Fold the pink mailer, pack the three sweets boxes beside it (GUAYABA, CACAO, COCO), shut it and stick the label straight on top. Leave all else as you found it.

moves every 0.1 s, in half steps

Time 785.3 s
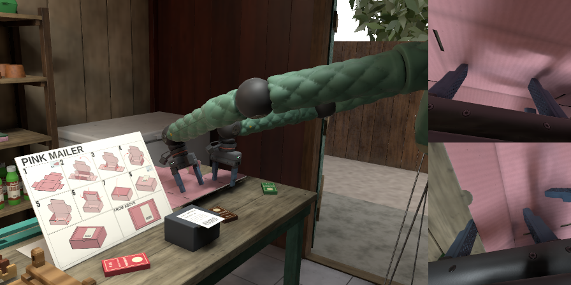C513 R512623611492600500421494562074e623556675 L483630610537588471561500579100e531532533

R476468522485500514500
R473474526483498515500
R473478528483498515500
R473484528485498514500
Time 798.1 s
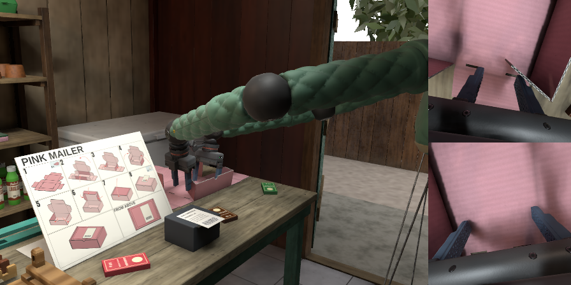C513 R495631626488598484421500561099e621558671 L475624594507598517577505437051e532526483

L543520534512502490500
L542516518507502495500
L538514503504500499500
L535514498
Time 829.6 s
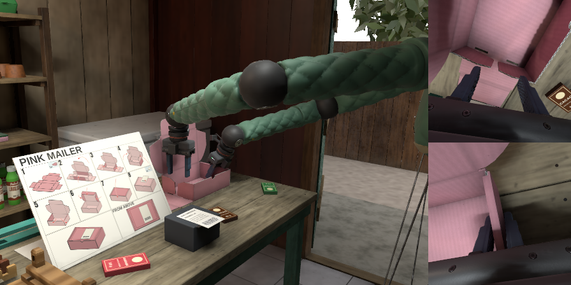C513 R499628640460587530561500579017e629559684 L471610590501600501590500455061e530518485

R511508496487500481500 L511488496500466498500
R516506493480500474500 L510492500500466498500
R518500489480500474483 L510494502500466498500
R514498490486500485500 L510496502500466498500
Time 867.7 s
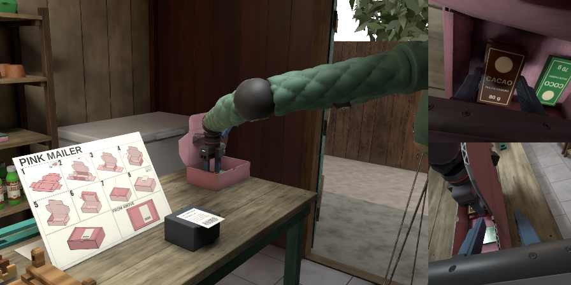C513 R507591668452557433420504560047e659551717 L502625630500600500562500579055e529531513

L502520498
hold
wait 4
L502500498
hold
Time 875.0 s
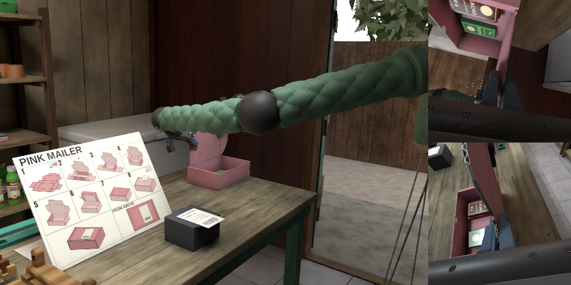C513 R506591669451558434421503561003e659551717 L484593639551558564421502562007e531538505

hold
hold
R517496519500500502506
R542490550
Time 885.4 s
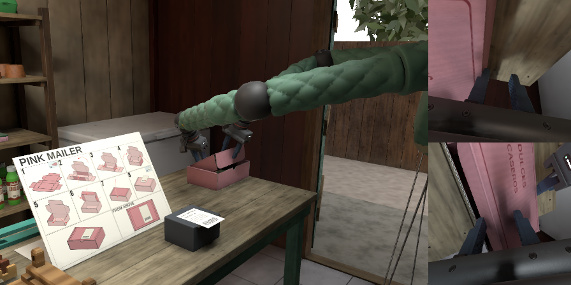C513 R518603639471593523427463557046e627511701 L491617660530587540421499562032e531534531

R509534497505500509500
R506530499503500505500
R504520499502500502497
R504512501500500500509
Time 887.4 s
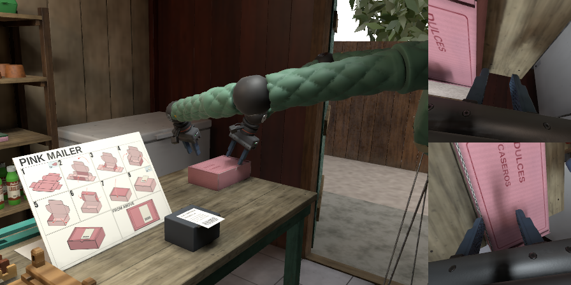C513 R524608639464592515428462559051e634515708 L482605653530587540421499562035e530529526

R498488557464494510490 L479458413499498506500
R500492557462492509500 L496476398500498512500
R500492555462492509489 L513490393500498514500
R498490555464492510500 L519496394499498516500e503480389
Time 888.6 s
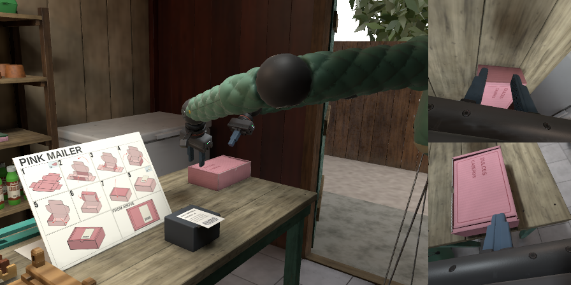C513 R522601673453568443422499562000e670543728 L487599590501592539421476557038e539513458

L521498392499498516500
L521498392500498514500
L519498392499498516503e551486416
L519498392499496516500e558484413
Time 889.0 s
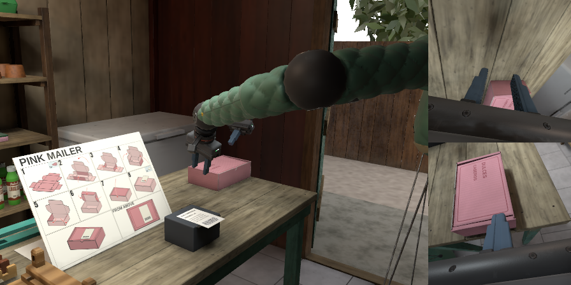C513 R522601675453564440421500562000e671546727 L491599570491592539423469556038e550511437

L520496396499496516500e559488421
L521496394499498516500e565486418
L521496392499498516500
L521496394500496514500
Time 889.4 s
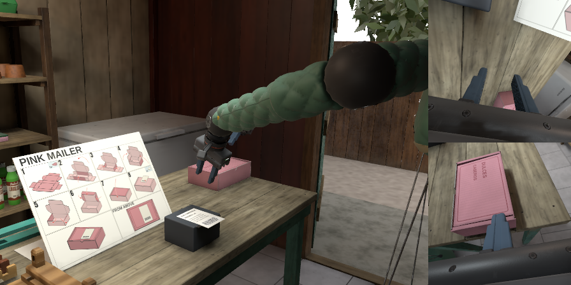C513 R522601675453564440421500562000e671546727 L495598545477590538427458554041e565508419

L518496396500496514500
L518496396499498516500
L519496392499498516503
L521496394499496516500
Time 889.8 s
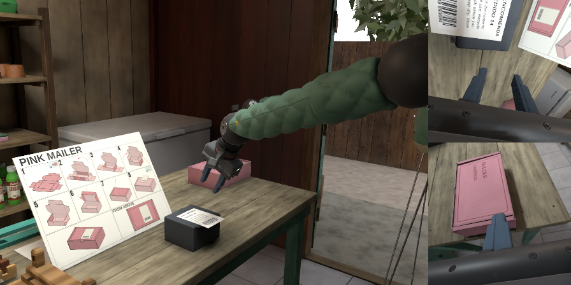C513 R522601675453564440421500562000e671546727 L498597523467587537431451553041e582504404

L519496392499496516500
L521496394499496516500
L520496400500498514500e581486453
L513496437500498510500
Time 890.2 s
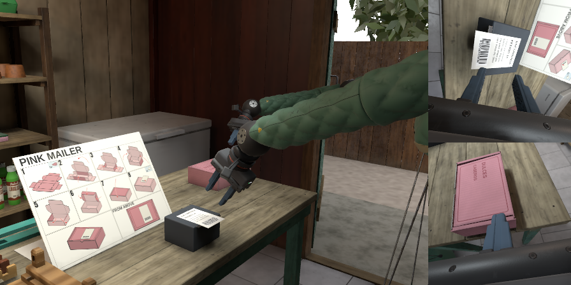C513 R522601675453564440421500562000e671546727 L502596501457583536435444551044e600500393

hold
L502500500
hold
hold
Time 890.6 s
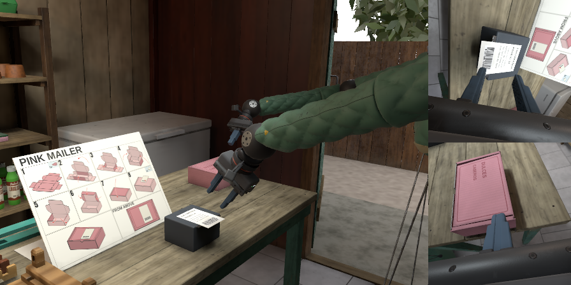C513 R522601675453564440421500562000e671546727 L502596498455582536436442551044e603500391

hold
hold
R504498499
hold
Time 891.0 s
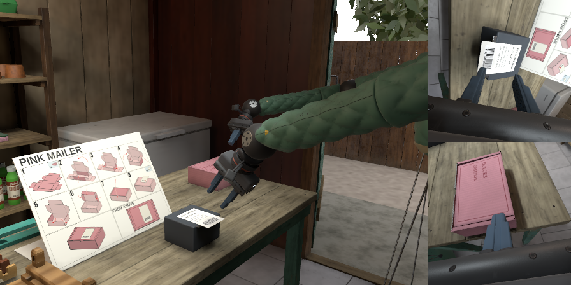C513 R522601675453564440421500562000e671546727 L503596498455582536436442551044e603500391

hold
hold
L504522499
L507544497
L507556495
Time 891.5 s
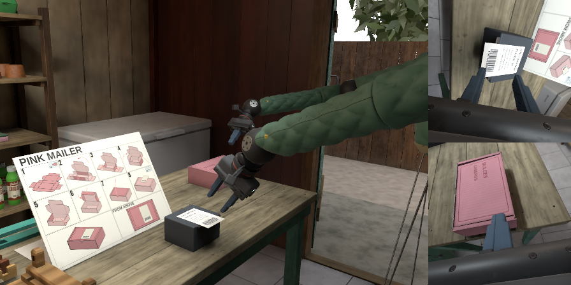C513 R522601675453564440421500562000e671546727 L503601497455582536436442551044e602500392

L507552497
R502500500 L499542504
L492536511
L487532514
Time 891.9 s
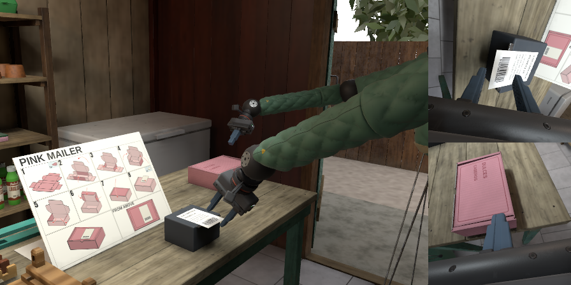C513 R522601675453564440421500562000e671546727 L502610498455582536436442550044e597502394

L488528512
L490514510
L492498509
L495486507
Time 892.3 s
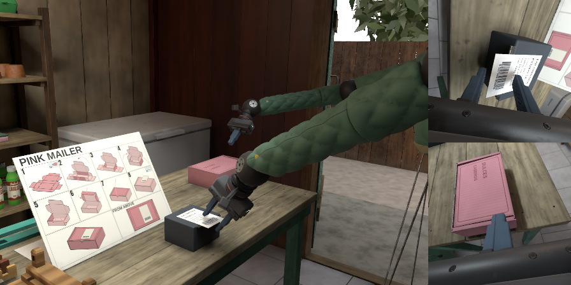C513 R522601675453564440421500562000e671546727 L500614500455582536436442551044e592503397

L497478504
L499474504
L499476504
L502484502
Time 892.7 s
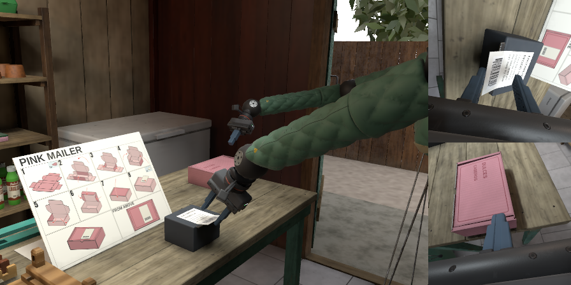C513 R522601675453564440421500562000e671546727 L499609501455582536436442551044e593502396

hold
hold
L502500500500500500460
L502500500500500500460
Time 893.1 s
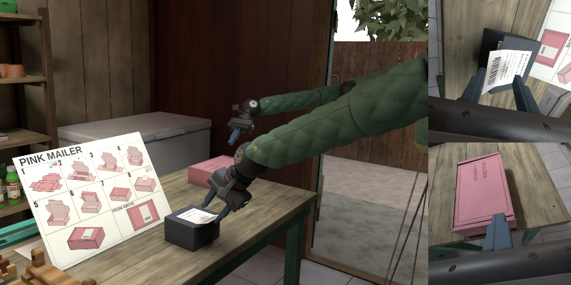C513 R522601675453564440421500562000e671546727 L499608501455582536436442551037e594502396

L502498500500500500464
hold
L502496502498500500500
L497486504496500497500
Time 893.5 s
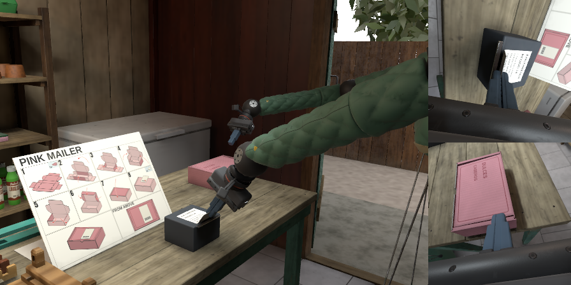C513 R522601675453564440421500562000e671546727 L499608501455582535436443551000e594502396

L493472507493500493500
L488462510492500490500
L487462514490500488500
L485460516490500488500
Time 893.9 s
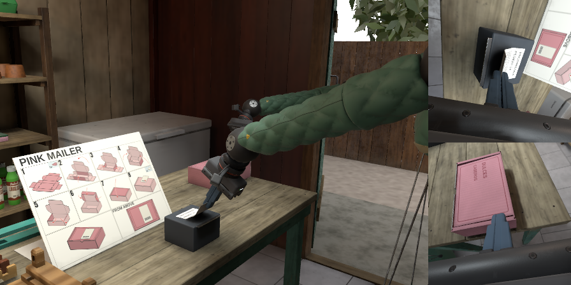C513 R522601675453564440421500562000e671546727 L496602502461587531432451554000e592502397

L485456516488500486500
L485450514488500486500
L485440516490500488500
L490432510492500490500
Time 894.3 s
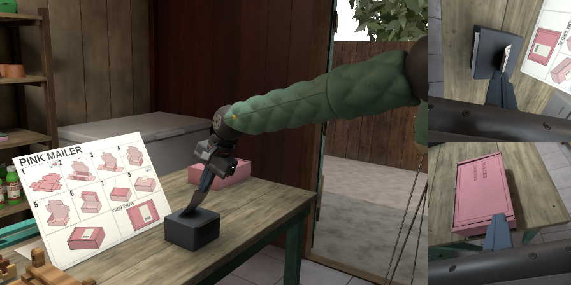C513 R522601675453564440421500562000e671546727 L493591505470592524428462557000e587503400

L495430505493500493500
L500452502
L502480502
hold
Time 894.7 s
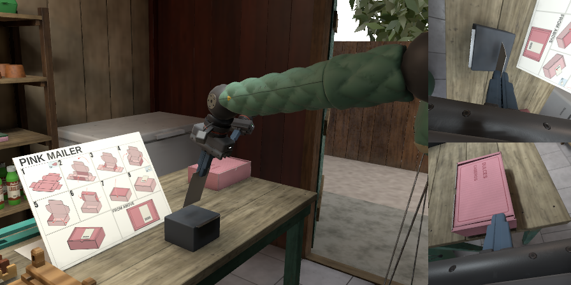C513 R522601675453564440421500562000e671546727 L492582506473594521426466558000e586502401

hold
L508502544
L515502590
L518502619
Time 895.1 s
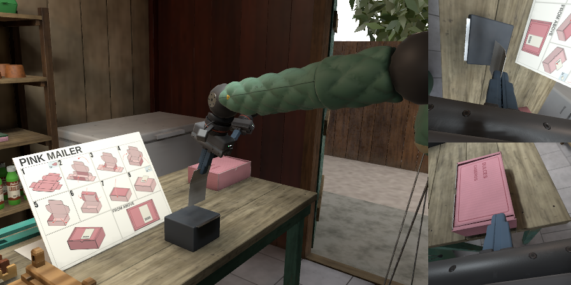C513 R522601675452564440421500562000e671546727 L493582515473594521427466559000e581503404

L515500612e424512560
L517500611e426508564
L517498613e425506570
L519502613e426508576
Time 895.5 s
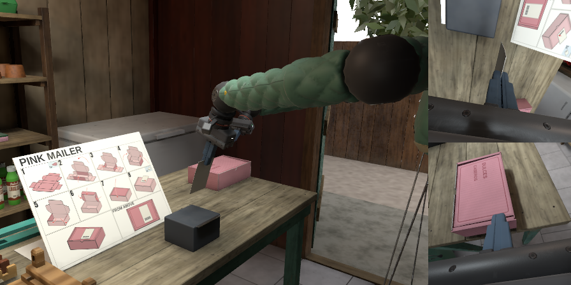C513 R522601675453564440421500562000e671546727 L495582538473594521426466558000e567505416

L517500613
L517502611
L517502611
L519500613
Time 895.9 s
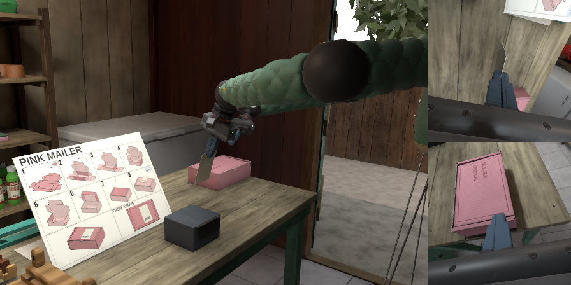C513 R522601675453564440421500562000e671546727 L498583561473594521426466558000e553507432

L517500611e439510593
L517500611e442508595
L515500610e446508598
L517500611e450508601
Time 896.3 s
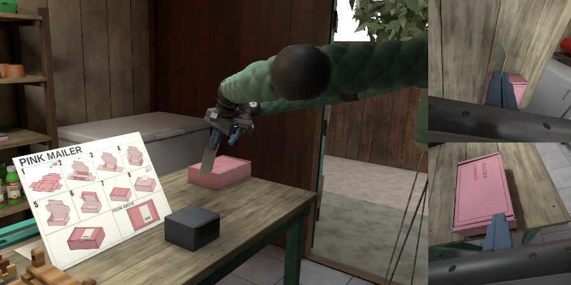C513 R522601675453564440421500562000e671545727 L501583584473594521426466558000e542509451

L517502611e453510603
L517500611e457506606
L517498613
L517500613
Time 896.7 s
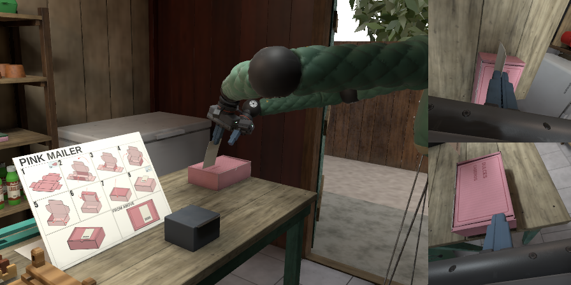C513 R522601675453564440421500562000e671546728 L504584607473594521426466558000e533510472

L515500612
L517502609e477506610
L517502611e481508617
L517500611e486506613
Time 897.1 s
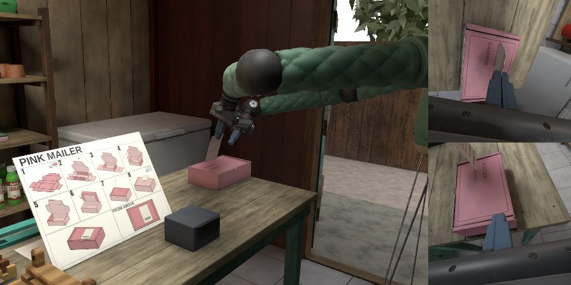C513 R522601675453564440421500562000e671546727 L506584630473594521426466559000e528512494

L516504606e491508608
L513514588
L511524567
L507534532
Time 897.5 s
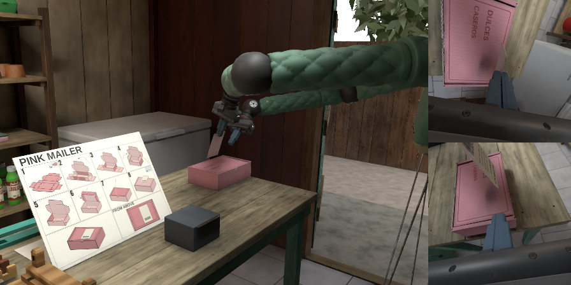C513 R522601675453564439421500562000e671546727 L508586648473594521426466559000e527514512

L506538509
L514536490
R497502493 L524532482
R478512464500502498500 L526530478e502512488
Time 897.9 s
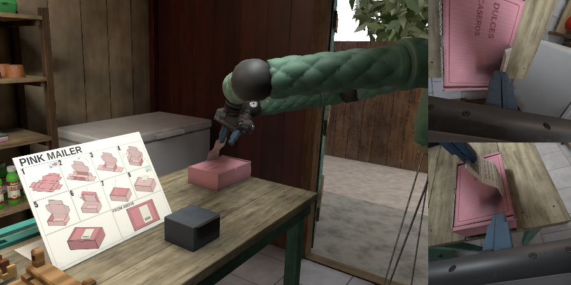C513 R522601675452564440421500562000e671546727 L511594648473594521426466559000e527518513

R456524429 L524526480e502508490
R448526418 L524528480
R450526426 L524534480
R454520439 L521534483
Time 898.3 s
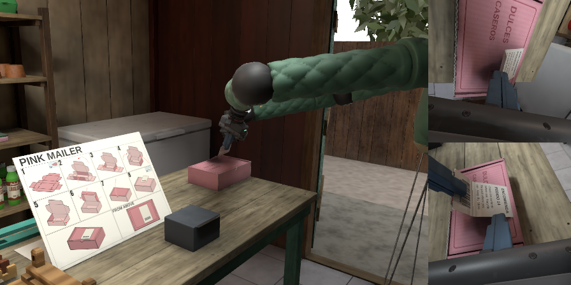C513 R513606662453564440422501562000e659548719 L515599645473594521426466558000e528520510

R459518446 L519530487
R470522460 L512520492
R485526479
R497526491500502502500
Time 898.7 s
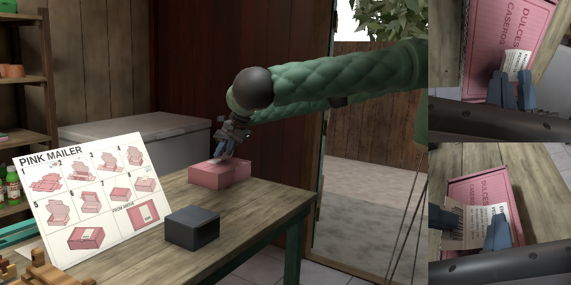C513 R505611652453565440422501562000e652551712 L518604643473594521427466558000e528523509

R500522498
R502514500
hold
hold
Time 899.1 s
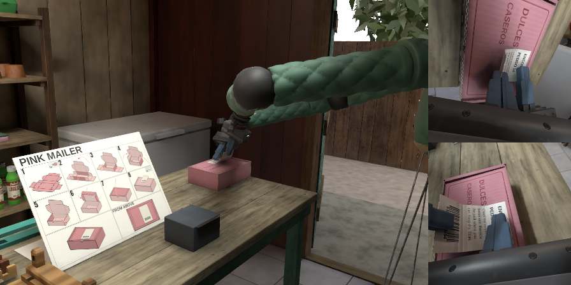C513 R505612652451563440422500563000e652552712 L518604643473594521427465558000e528523509

L502500498500500500514
hold
hold
hold
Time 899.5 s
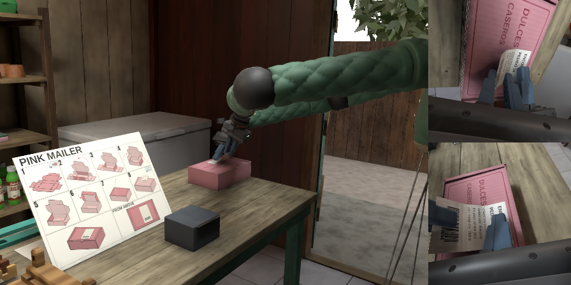C513 R505612652451563440422500563000e652553712 L518604643473594522427465558014e528523508

L509504495498500500511
R505512497 L521510485
L530516477495500493503e501504496
L533520473490500486500
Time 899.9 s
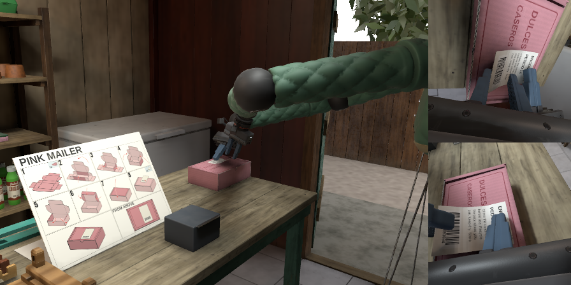C513 R505612652451563440422500563000e652553712 L521606640475595520426468559028e528524507

R509500506 L517518487485500481500
R517478517 L493514507480500476500
R529458533502500498514 L475508524478500474500
R544446552e537464543 L471506527480500474500e501500573
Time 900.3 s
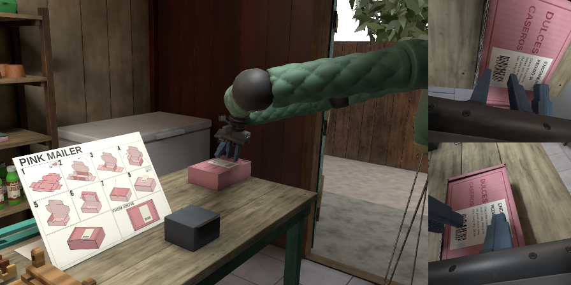C513 R507609655452564440422500563000e655550715 L521609641490599508422488562028e528524514

R556448563500500500532e550470548 L478512520485500481500
R562450572e558474549 L488520512492500490500
R562458572500498500519 L497530504497500495500
R562458574 L500534500
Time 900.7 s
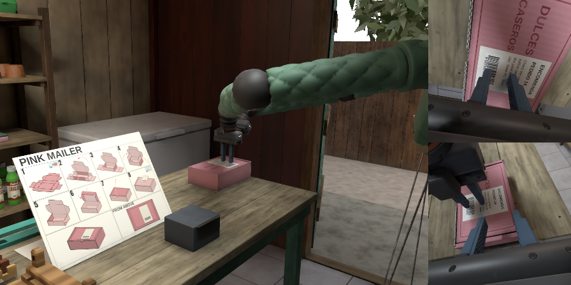C513 R519599669452564441422500563051e668543726 L517613643500600500422500562028e529526521

R564456576500500500519 L500526500502500502500
R564456576 L502516498503502505500
R550468560 L502516498505502507500
R524486527 L502516498506500509500
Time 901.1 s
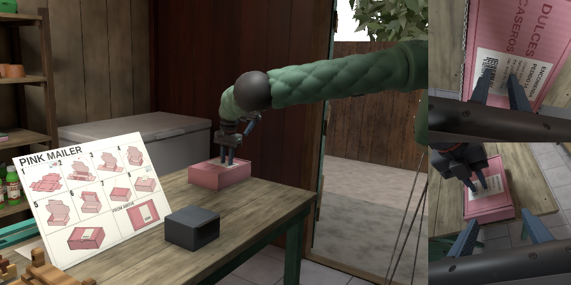C513 R531590684451564441423499563070e682539734 L517615643497600503422496562028e529527521

L502516498507500507500
hold
R500502500 L505516497502500502500
L504518499
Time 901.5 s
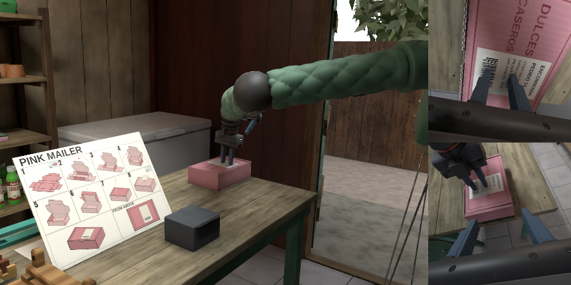C513 R532590685452564441422500563070e682539734 L517615643494600505422492562028e529527519

hold
R502498498
hold
R500500498
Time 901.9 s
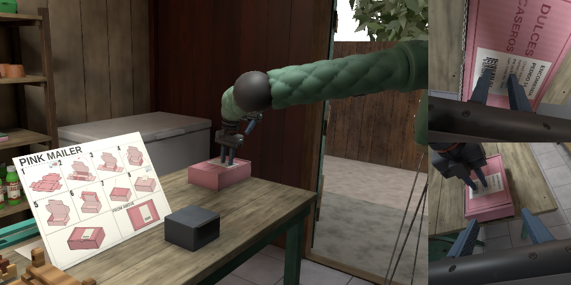C513 R532590685452564441422500563070e682539734 L517615643494600505422492562028e529527519

hold
hold
hold
L504490499e500494502
L503460494502500500517e496480497
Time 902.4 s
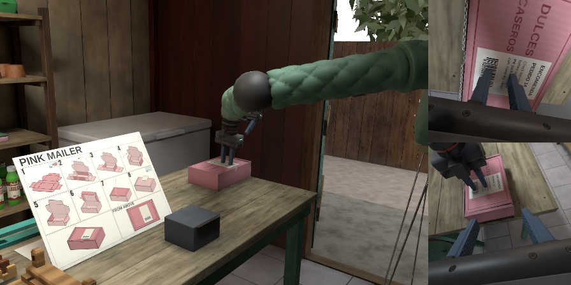C513 R531590685452564441422500563070e682539734 L517614643494600505422492562028e529526519

L500426488e493464483
R502498498 L500404478502500502534e492458474
L501402472e493456468
L499400469500500500527e495456471
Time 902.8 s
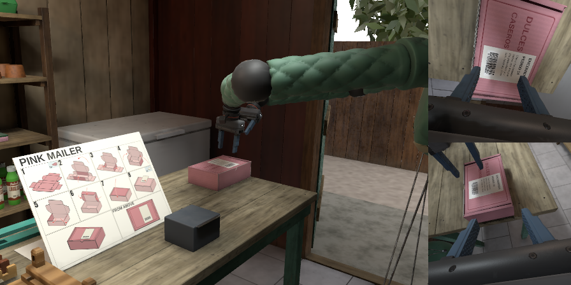C513 R531590685452564441422500563070e682539734 L517599641493600506422491562062e527517513

L499404469e497460471
L499406471e497456469
L499444482e499476486
L501478492
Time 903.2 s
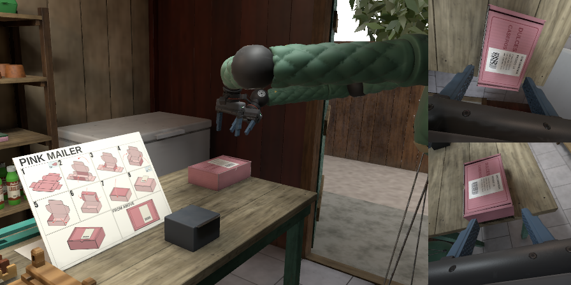C513 R531590685452564441422500563070e682539734 L516580635493600506422491562080e527509506

hold
hold
hold
hold
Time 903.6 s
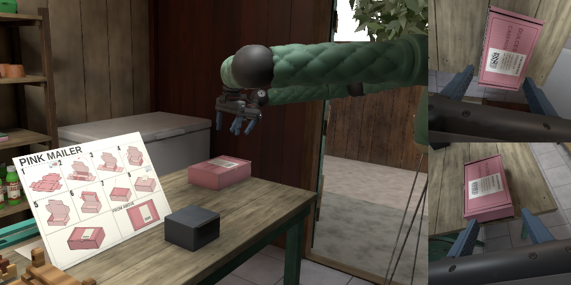C513 R531590685452564441422500563070e682539734 L516579634493600505422491562080e527509506

hold
hold
hold
hold
